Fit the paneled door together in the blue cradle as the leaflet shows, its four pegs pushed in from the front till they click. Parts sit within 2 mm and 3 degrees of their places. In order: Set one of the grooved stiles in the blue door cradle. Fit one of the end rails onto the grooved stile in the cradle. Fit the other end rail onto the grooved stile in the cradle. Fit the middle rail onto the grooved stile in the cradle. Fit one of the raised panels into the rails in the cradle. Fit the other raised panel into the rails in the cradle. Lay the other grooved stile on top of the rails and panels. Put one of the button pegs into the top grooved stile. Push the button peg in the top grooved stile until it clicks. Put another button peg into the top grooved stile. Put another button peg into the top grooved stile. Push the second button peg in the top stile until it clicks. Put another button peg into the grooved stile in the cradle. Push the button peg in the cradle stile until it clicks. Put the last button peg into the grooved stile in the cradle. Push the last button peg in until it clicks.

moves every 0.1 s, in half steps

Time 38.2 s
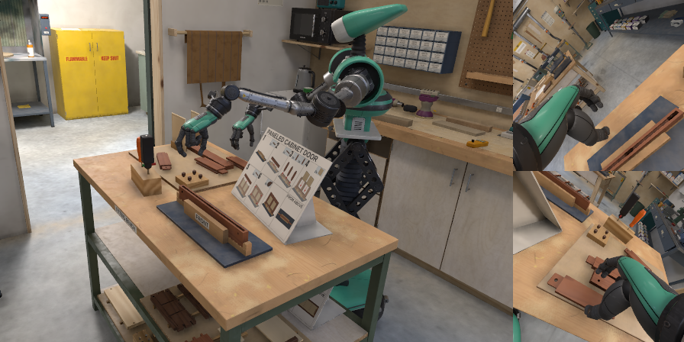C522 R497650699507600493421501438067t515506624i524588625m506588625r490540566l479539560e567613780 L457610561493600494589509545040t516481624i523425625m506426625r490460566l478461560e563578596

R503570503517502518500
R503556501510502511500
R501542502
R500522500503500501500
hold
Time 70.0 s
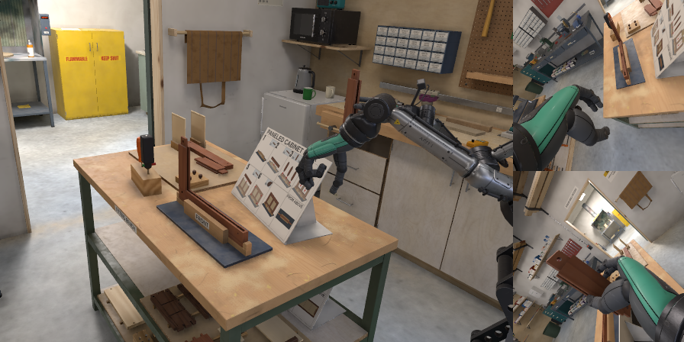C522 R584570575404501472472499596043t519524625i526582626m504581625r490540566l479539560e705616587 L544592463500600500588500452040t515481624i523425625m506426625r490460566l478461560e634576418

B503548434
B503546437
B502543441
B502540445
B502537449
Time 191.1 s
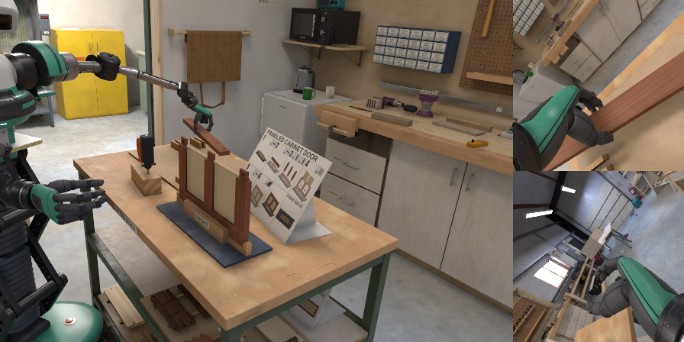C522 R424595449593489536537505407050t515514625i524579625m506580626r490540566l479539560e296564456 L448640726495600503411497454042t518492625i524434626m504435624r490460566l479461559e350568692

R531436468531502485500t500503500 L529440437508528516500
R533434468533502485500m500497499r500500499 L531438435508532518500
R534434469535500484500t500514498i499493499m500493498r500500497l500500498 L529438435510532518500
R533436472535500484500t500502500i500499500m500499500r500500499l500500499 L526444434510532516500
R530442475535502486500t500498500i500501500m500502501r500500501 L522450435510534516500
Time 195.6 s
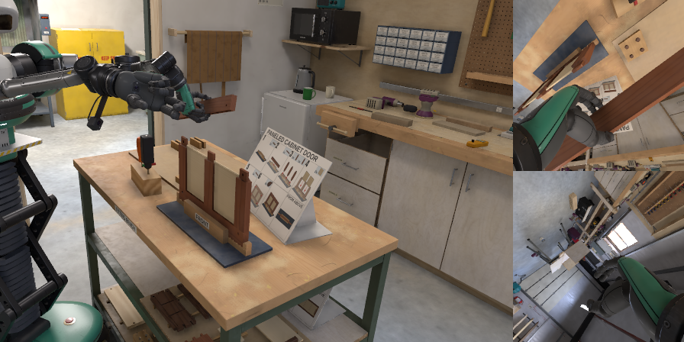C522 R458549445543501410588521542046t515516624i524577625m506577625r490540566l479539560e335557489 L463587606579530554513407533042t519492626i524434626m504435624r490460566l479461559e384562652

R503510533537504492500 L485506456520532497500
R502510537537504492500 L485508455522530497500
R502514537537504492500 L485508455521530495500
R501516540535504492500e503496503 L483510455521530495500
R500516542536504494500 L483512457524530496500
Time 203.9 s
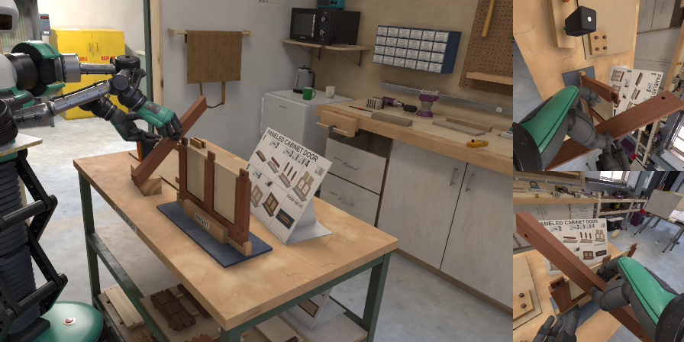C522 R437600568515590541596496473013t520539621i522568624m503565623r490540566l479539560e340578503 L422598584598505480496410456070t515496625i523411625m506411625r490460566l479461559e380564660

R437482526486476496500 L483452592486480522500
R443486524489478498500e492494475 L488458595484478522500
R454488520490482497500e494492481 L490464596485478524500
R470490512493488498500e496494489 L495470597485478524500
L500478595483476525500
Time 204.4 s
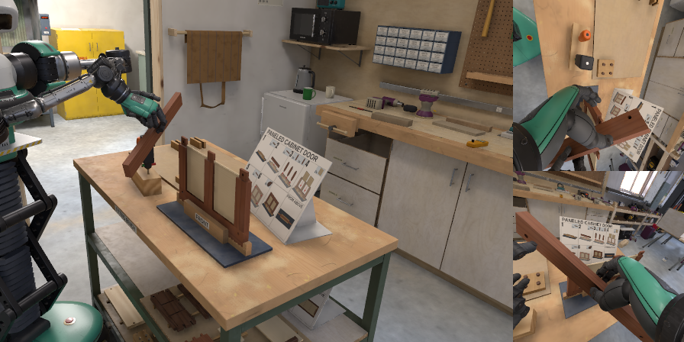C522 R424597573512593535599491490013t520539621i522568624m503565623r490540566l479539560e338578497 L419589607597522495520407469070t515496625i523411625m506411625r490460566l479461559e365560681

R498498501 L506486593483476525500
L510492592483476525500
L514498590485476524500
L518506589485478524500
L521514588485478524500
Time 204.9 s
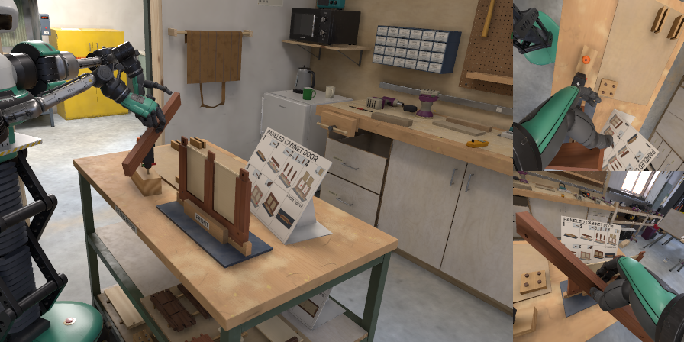C522 R423597573511593535599492492013t520539621i522568624m503565623r490540566l479539560e338577497 L421588635588547511547412492070t515496625i523411625m506411625r490460566l479461559e350561692

L526520584485478524500
L530528583485478524500
L536536581485478524500
L540542579485478524500
L543550576485478524500
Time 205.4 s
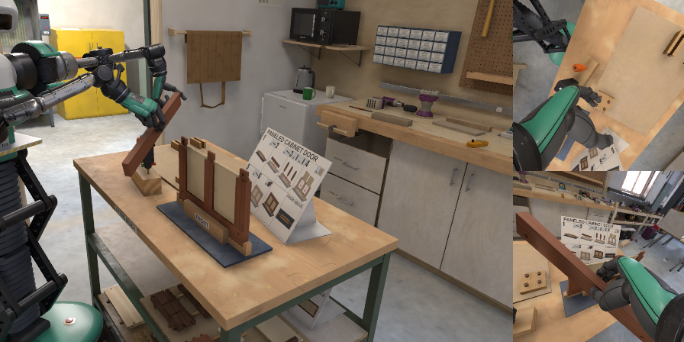C522 R423597573511593535599492491013t520539621i522568624m503565623r490540566l479539560e338577497 L429597657572567519565426516070t515496625i523411625m506411625r490460566l479461559e346562694

L545556571486478522500
L549560564486480520500
L551564557487482519500
L550566548491484516500
Re500502500 L543558538492488513500e548500467
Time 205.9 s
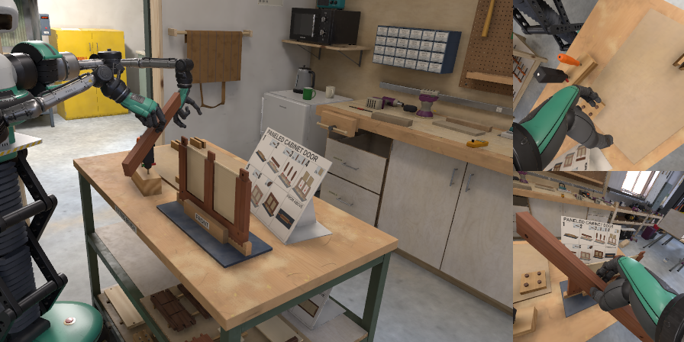C522 R423597573511593535599492491013t520539621i522568624m503565623r490540566l479539560e338577497 L442615674554582520573443537070t515496625i523411625m506411625r490460566l479461559e356563688

L533546529493490511500
L523526519
L509514508501498502500
hold
hold
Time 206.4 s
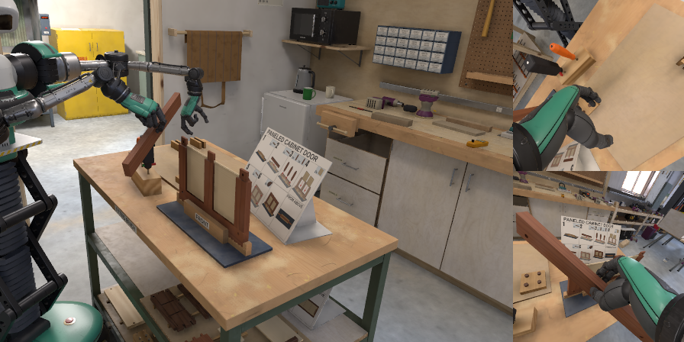C522 R423597573511593535599492492013t520539621i522568624m503565623r490540566l479539560e338578497 L447622678548585520575448542070t515496625i523411625m506411625r490460566l479461559e363563683

hold
B501499501
B506496504
B512492509
B519487513
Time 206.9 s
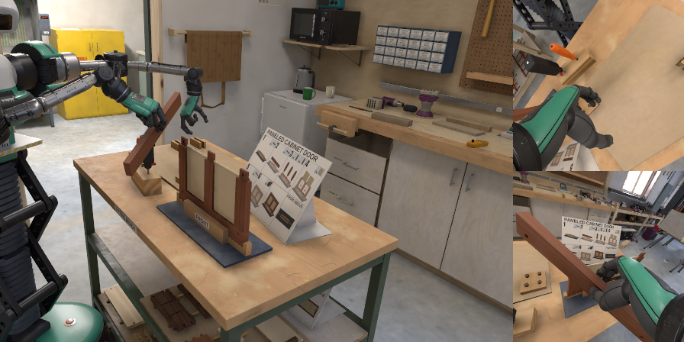C522 R424596574511593534599491492013t520539621i522568624m503565623r490540566l479539560e341578495 L447622679548585520574448543070t515496625i523411625m506411625r490460566l479461559e363563682

L504498492500500500500 B524483517
B529480521
B533477524
L500500500 B537475526
B539474528
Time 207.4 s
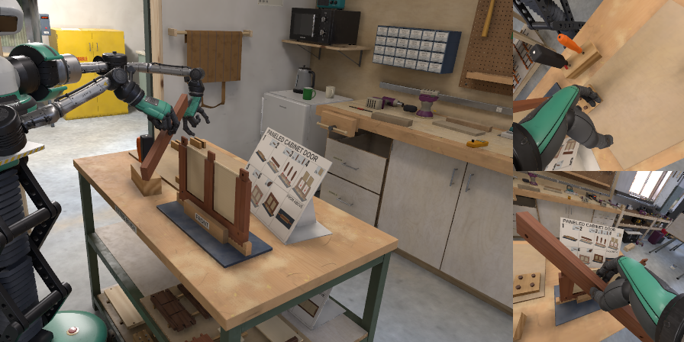C522 R436597567508593535600491501013t520539621i522568624m503565623r490540566l479539560e358578484 L450622674546585524570448549070t515496625i523411625m506411625r490460566l479461559e365563671

B540474528
B540473528
B539474528
B537475527
B534477524
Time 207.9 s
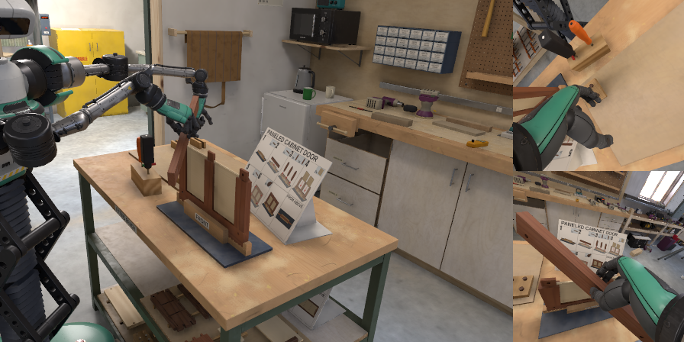C522 R451597562504593536599492511013t520539621i522568624m503565623r490540566l479539560e383578471 L454622669544585529565448556070t515496625i523411625m506411625r490460566l479461559e370563658

B530480521
B525483518
B519487514
B513491509
B507496505
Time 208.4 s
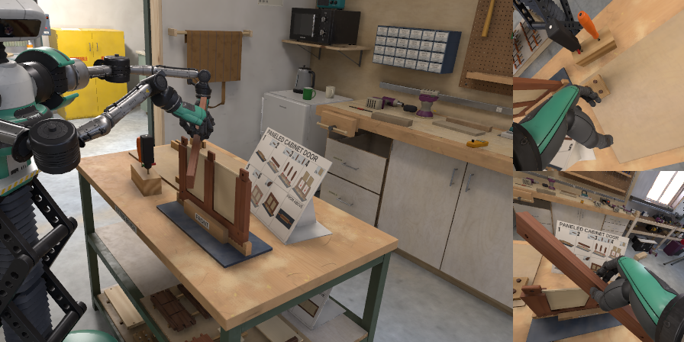C522 R461597559501593536598492517013t520539621i522568624m503565623r490540566l479539560e397578464 L457622667542585532561448560070t515496625i523411625m506411625r490460566l479461559e373563650

hold
hold
hold
hold
hold
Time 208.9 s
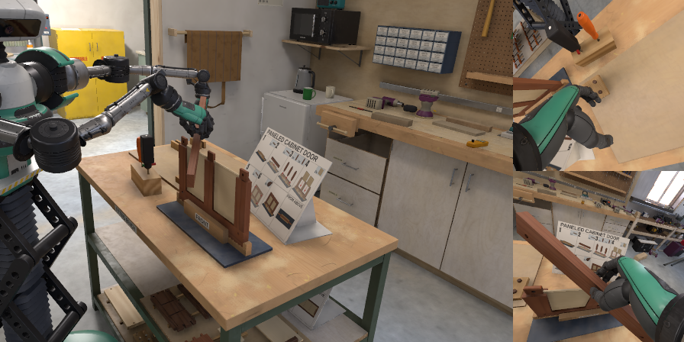C522 R460597560502593536598492517013t520539621i522568624m503565623r490540566l479539560e398578464 L456622668542585531561448560070t515496625i523411625m506411625r490460566l479461559e373563650

hold
hold
hold
hold
R504494499497494497500
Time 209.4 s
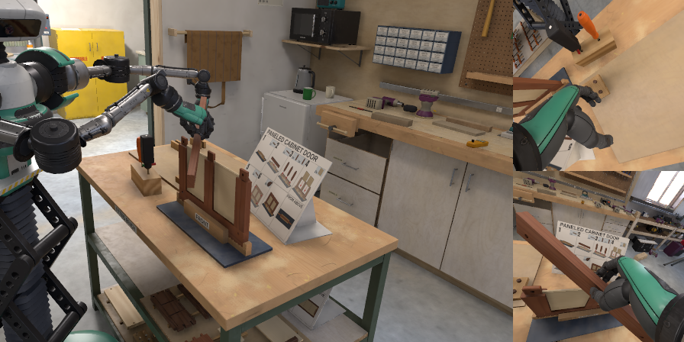C522 R461597560502593536598492517013t520539621i522568624m503565623r490540566l479539560e398578464 L456622667542585531561448560070t515496625i523411625m506411625r490460566l479461559e373563650

R509490497494486496500
R516486497490480495500
R518482496487474492500
R518480498486470490500
R518480498486470490500
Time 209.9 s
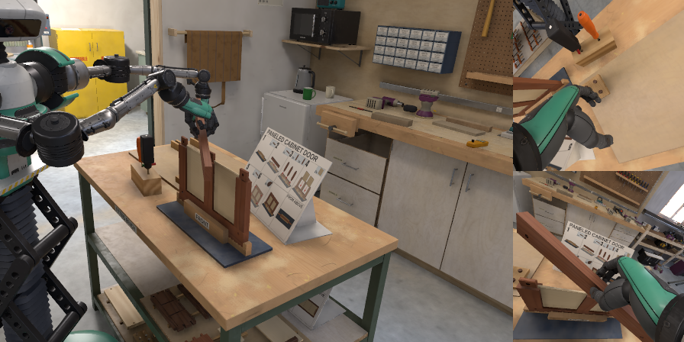C522 R465594559501596527592489538013t520539621i522568624m503565623r490540566l479539560e399574466 L456622667542585532561448560070t515496625i523411625m506411625r490460566l479461559e373563650

R520480495484470491500
R521482495484468491500
R522480497486468490500
R521482495486470490500
R518488496486472490500
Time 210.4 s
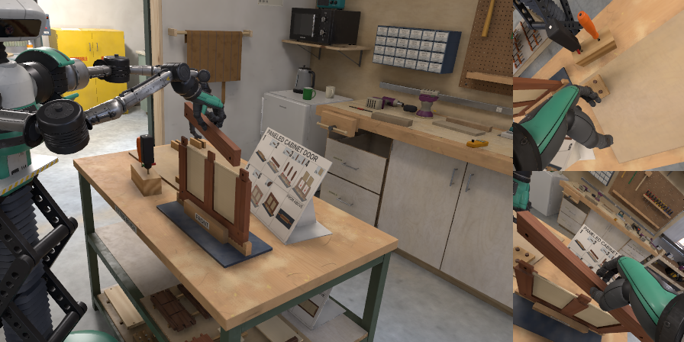C522 R470589557503599516578488562013t520539621i522568624m503565623r490540566l479539560e400568472 L456622667542585532561448560070t515496625i523411625m506411625r490460566l479461559e373563650

R516496497487476492500e502476518
R510508499491482492500e503478508
R508518497494488496500
R503524497
R499524498
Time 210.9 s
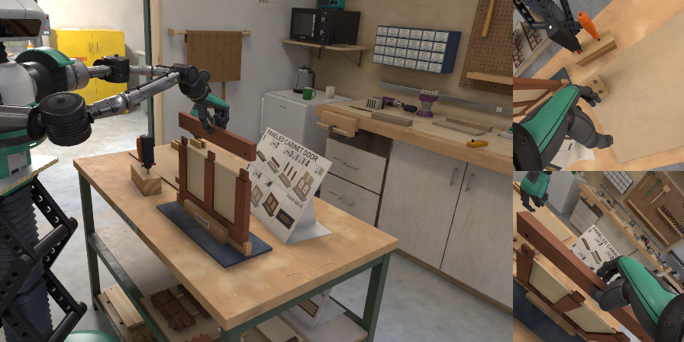C522 R473592557506600507565490575013t520539621i522568624m503565623r490540566l479539560e400566474 L456622667542585531561448560070t515496625i523411625m506411625r490460566l479461559e373563650

hold
R498502501
hold
hold
R499502498
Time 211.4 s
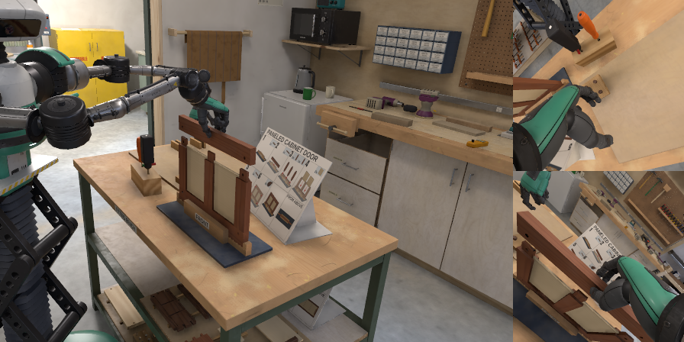C522 R473594557506600508565490575012t520539621i522568624m503565623r490540566l479539560e400567474 L456622667542585531561448560070t515496625i523411625m506411625r490460566l479461559e373563650

R497506497498500501500
R496512495
R494512496498502501500
R494510496
R495506497498502501500
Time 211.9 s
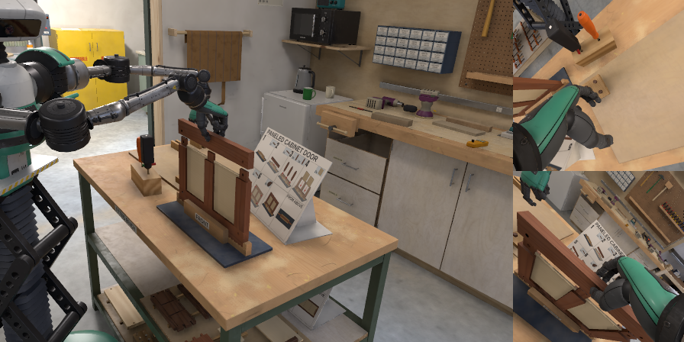C522 R472597556506600506566492575012t520539621i522568624m503565623r490540566l479539560e400568472 L456622667542585531561448560070t515496625i523411625m506411625r490460566l479461559e373563650

R497504499
hold
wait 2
R499498498
R499500498
R499504498501502502500
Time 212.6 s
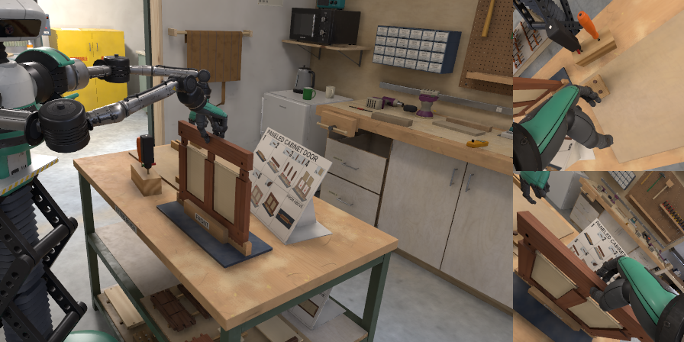C522 R472598555505600505566492574012t520539621i522568624m503565623r490540566l479539560e400569472 L456622667542585531561448560070t515496625i523411625m506411625r490460566l479461559e373563650

R500506500
R498508501
R498508501
R499510498
R499510498
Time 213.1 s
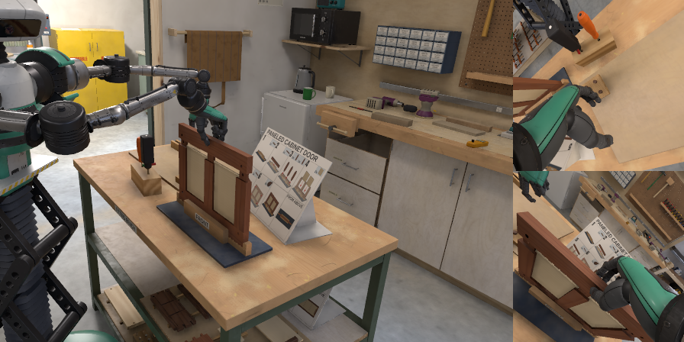C522 R472600555505600505567493574012t520539621i522568624m503565623r490540566l479539560e400570472 L456622667542585531561448560070t515496625i523411625m506411625r490460566l479461559e373563650

R497508499
R498508501
R500508500
R500510500
R500510500
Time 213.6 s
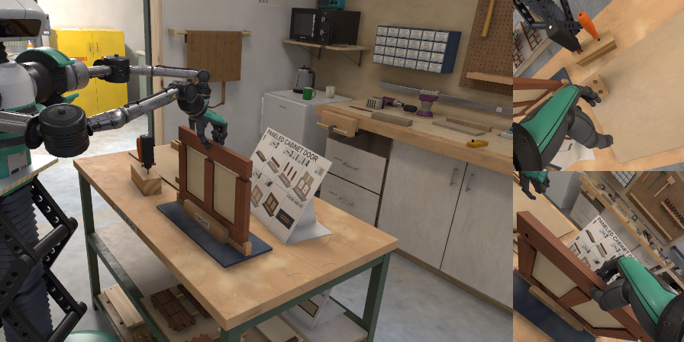C522 R472603555505600505567493574012t520539621i522568624m503565623r490540566l479539560e400571472 L456622667542585531561448560070t515496625i523411625m506411625r490460566l479461559e373563650

R499508498
R497508499
R497508499
R500508500
R500506500
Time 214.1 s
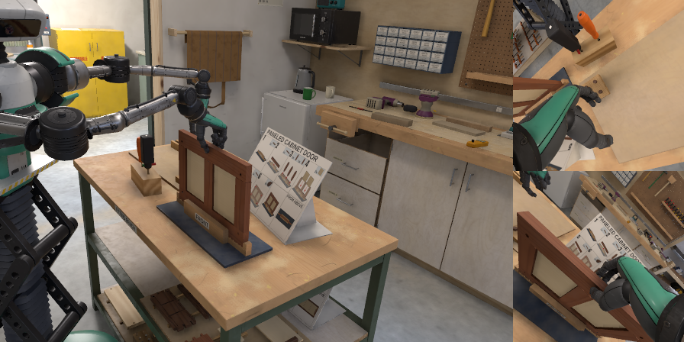C522 R472607555505600505567493574012t520539621i522568624m503565623r490540566l479539560e400573472 L456622667542585531561448560070t515496625i523411625m506411625r490460566l479461559e373563650

R500504500
hold
R499504498500500500500
hold
hold
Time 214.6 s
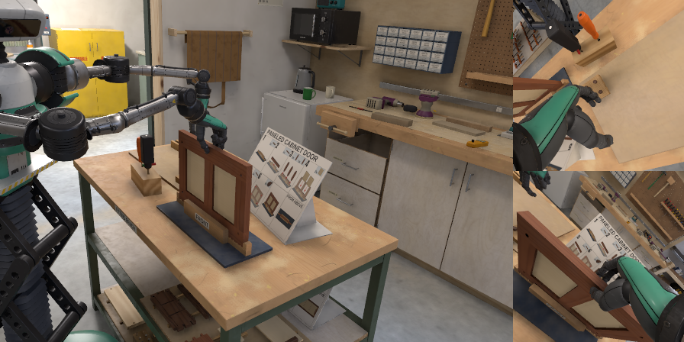C522 R472607555505600506567492574012t520539621i522569624m503565623r490540566l479539560e399573472 L456622667542585532561448560070t515496625i523411625m506411625r490460566l479461559e373563650

L496510487495496504500t500496500i500506500m501506500
L493522473491490510500t500490500i500512500m501511500
L488534460486486513500t500489500i500513500m500512500
L485540450482482517500t499490500i500512500m500512500
L483546444479478518500t499490500i500505500m500505500
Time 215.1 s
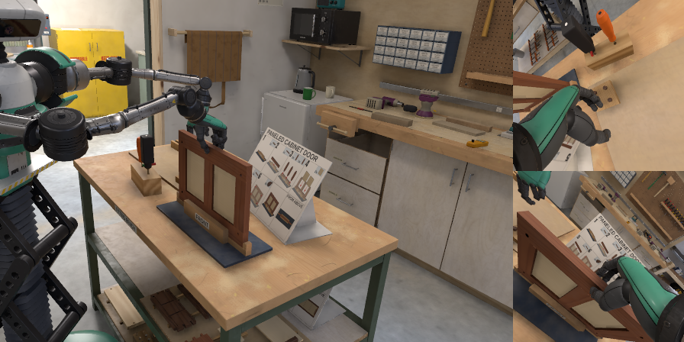C522 R472607555505600506567492574012t520539621i522569624m503565623r490540566l479539560e399573472 L453630657529592525558462572043t515484625i523426625m506426625r490460566l479461559e376565649

L484550440477478518500t500496500i500501500
R500504500 L483552438477478520500t501492498i500505499m500505498r500500499
L484552440477478520500t500499500i500502500m500502500r500501500
L483552443477478518500t500493499i500503500m500504500r500500499
L482552447479480518500t501481496i499508499m499508498r500500497l500499498
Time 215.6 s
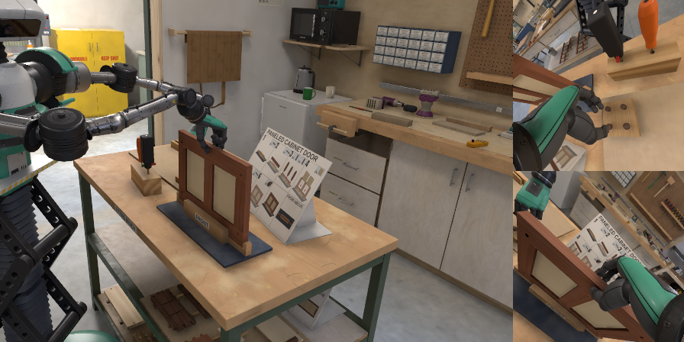C522 R472607555505600506567492574012t520539621i522569624m503565623r490540566l479539560e399573472 L447644641508599508545489588030t515475624i523430625m506430625r490460566l479461559e380571646

L487552456484484514500t500501500i500499500m500499500r500499500l500500501
L491552467487488511500t500506501r500500501l500500501
L493544479492492507500e511514488
L497534491
L499516496498498501500
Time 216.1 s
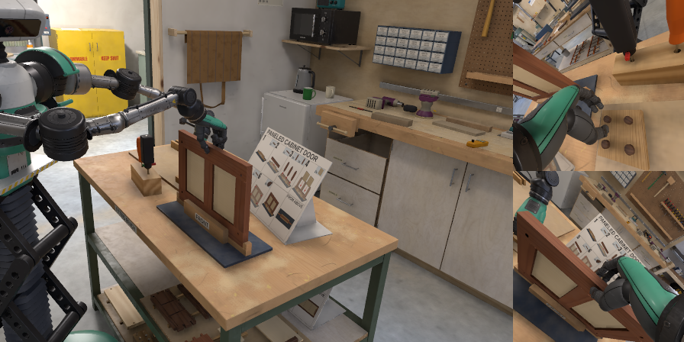C522 R472607555505600506567492574012t520539621i522569624m503565623r490540566l479539560e399573472 L445656634500600501538499592033t515477624i524429625m506429625r490460566l479461560e384576643

hold
hold
hold
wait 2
L503500501
hold
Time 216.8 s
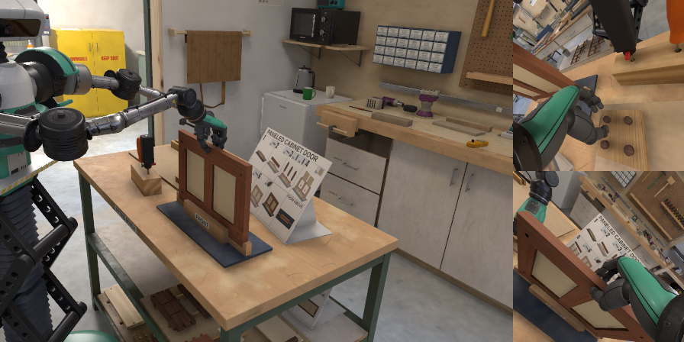C522 R472607555505600506567492574012t520539621i522569624m503565623r490540566l479539560e399573472 L445656634500600500538500592034t515477624i524429625m506429625r490460566l479461560e384576642

hold
hold
L500514500
L500528500499502498500
L502532499
L503530501501500497500
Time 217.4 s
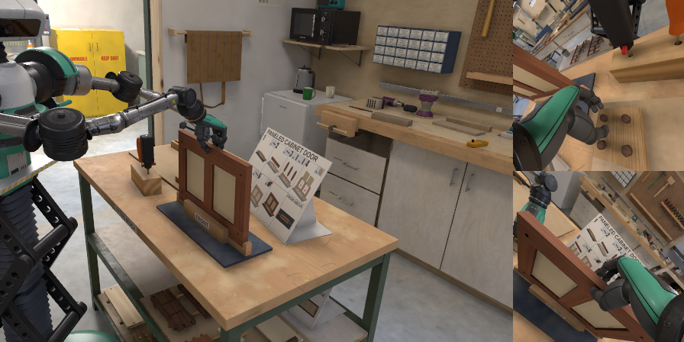C522 R472607555505600506567492574012t520539621i522569624m503565623r490540566l479539560e399573472 L445661634501600500539500592034t515477624i524429625m506429625r490460566l479461560e385578641

hold
L501506502
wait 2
Lt500497500i500501500m500502500
Lt500495500i500504500m500504500
Lt500495500m500504500
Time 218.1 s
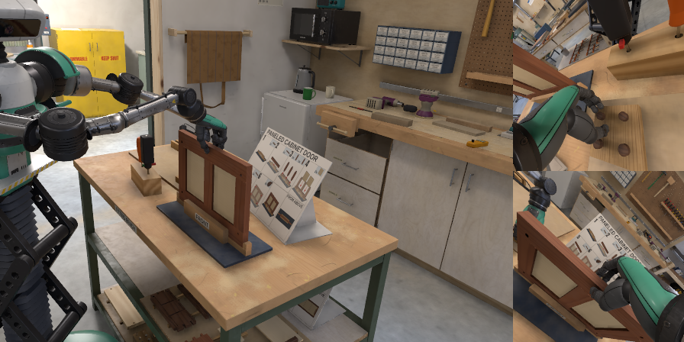C522 R472607555505600506567492574012t520539621i522569624m503565623r490540566l479539560e399573472 L446663634501600500539499592030t515475624i524430625m506430625r490460566l479461560e386580640

Lt500496500i500504500m500504500
Lt500496500i500504500m500504500
Lm500504500
Lt500497500i500504500m500504500
Lt500497500i500504500m500504500
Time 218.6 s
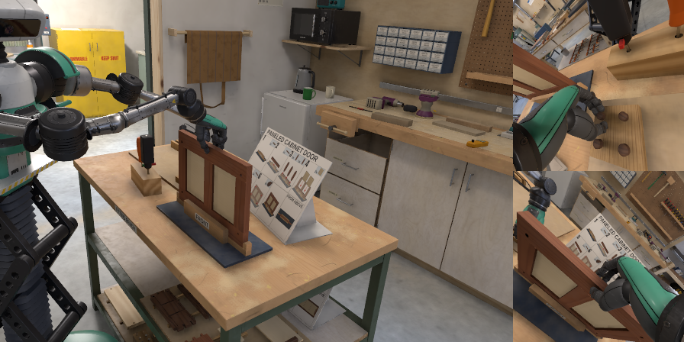C522 R472607555505600506567492574012t520539621i522569624m503565623r490540566l479539560e399573472 L446663634501600500539499592019t515470624i524435625m506436625r490460566l479461560e386580640

Lt500496500i500504500m500504500
Lt499496500i500504500m500504500
Lt499496500i500504500m500505500
Lt500501500i500499500m500505500
Lt500498500i500501500m500501500
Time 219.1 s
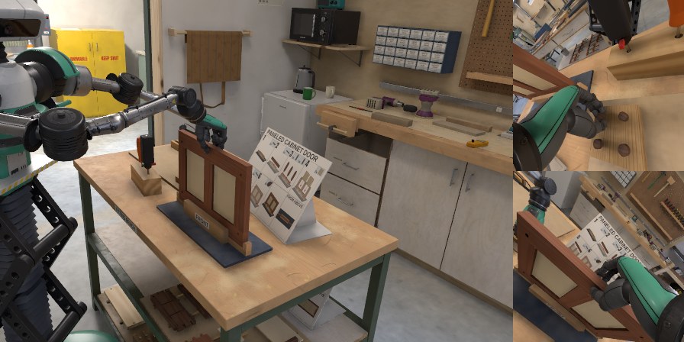C522 R472607555505600506567492574012t520539621i522569624m503565623r490540566l479539560e399573472 L446663634501600500539499592010t515467625i524440625m507442626r490460566l479461560e386579640

L500500500t501493498i499503499m500501499r500500499l500500499
Lt501491497r500500497l501500497
Lt500494498
Lt500494498m500503498r500500497
Lr500500497l500500497
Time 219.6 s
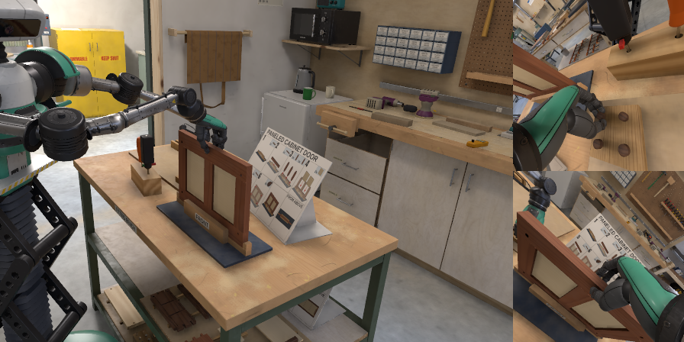C522 R472607555505600506567492574012t520539621i522569624m503565623r490540566l479539560e399573472 L446663634501600500539499592009t515465624i524439626m507442625r490460563l479461557e386579640

hold
L500498500m499502499r500500497
L500490500l500499498
L500480500
L502472499r500499499
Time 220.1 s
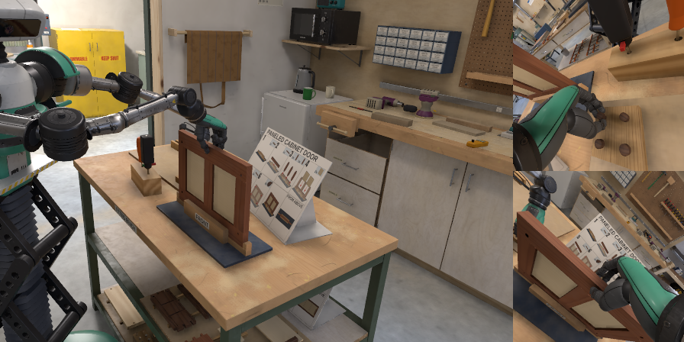C522 R472607555505600506567492574012t520539621i522569624m503565623r490540566l479539560e399573472 L446661634501600501539499592009t515464624i523439625m506442625r490460559l479460553e385578641

L502466499
L500468500r500499499l500499499
L500476500
L500486500
Li500505498r499499499
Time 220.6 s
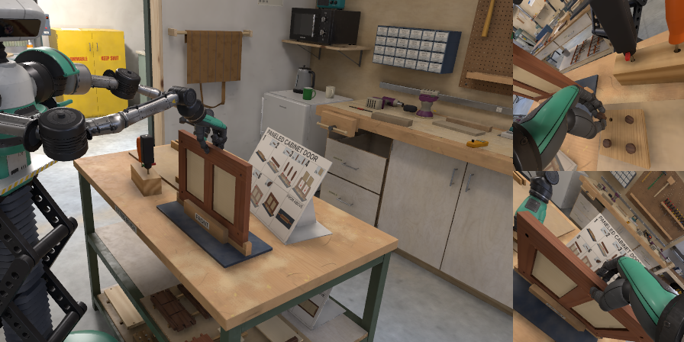C522 R472607555505600506567492574012t520539621i522569624m503565623r490540566l479539560e399573472 L446654634502600501539499592009t515464624i523439625m506442625r490459558l478459552e383576643

Ll500499499
Lt500494498m500503499
L499496498t500493498r500499499
L497478497
L493454492502502499500
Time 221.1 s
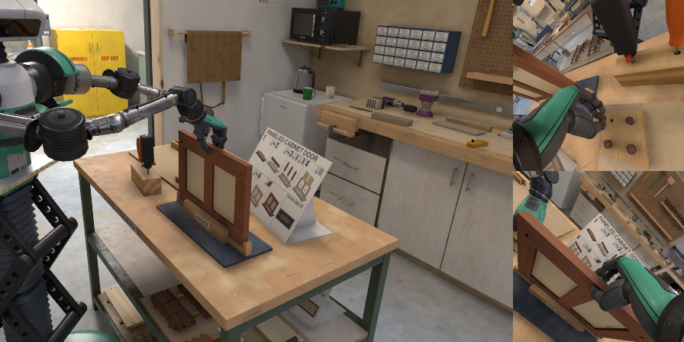C522 R472607555505600506567492574012t520539621i522569624m503565623r490540566l479539560e399573472 L445652634501600500539499592008t515464624i524441625m506442625r490457557l478458551e382575644

L489430487504502499500
L487412479505502496500e461460528
Re502494499 L487402473506500492500r500499499
L487398467505500490500t501492498i498504499
L487398460507500489500
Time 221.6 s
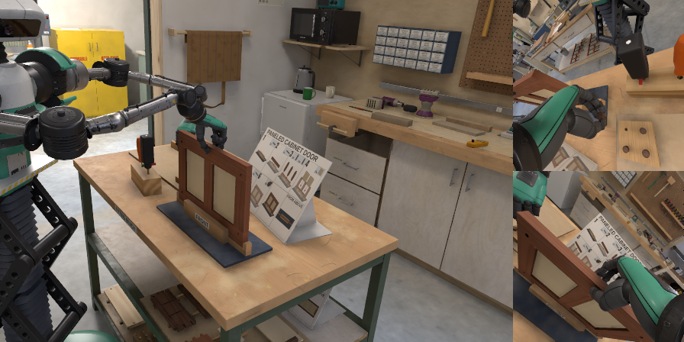C522 R472607555505600506567492574012t520539621i522569624m503565623r490540566l479539560e400572471 L442632629506600505539493592008t515464624i524441625m506442625r490457556l478458551e371566651

L485402455511500488500m500504499
L479410446516500486500
L474422435520500485500
L465444423522498484500t500496499i500504499m500502499
L462468414523494482500r500501500
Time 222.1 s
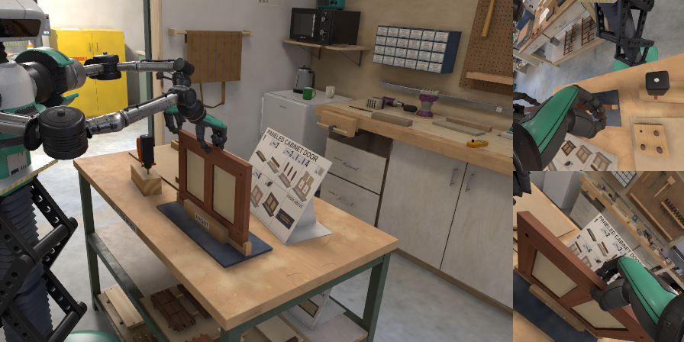C522 R472607555505600506567492574012t520539621i522569624m503565623r490540566l479539560e400572471 L436607613521595521536472589008t515464624i523440625m506442625r490457556l478458551e363563654

L464502411521492482500r500501501
L469530409520490483500t500495498
L479554412513488483500
L491568417506486481500t500494498
L504574418501482478500t500493498i499504499m500503499
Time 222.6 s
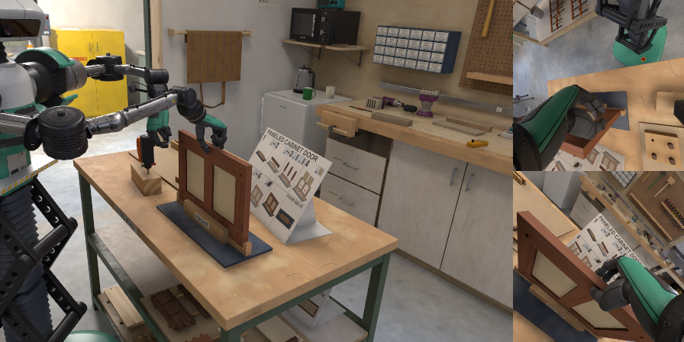C522 R472607555505600506567492574012t520539621i522569624m503565623r490540566l479539560e400572471 L430615590533586539521453586008t515465624i524440625m506442625r490458557l478458551e367564653

L515574421498482475500t500492497i499505498m500503498r500499499e551510476
L526570421495482472500t500492498
L535560423494482470500
L541550421494482468500
L546538423493482467500
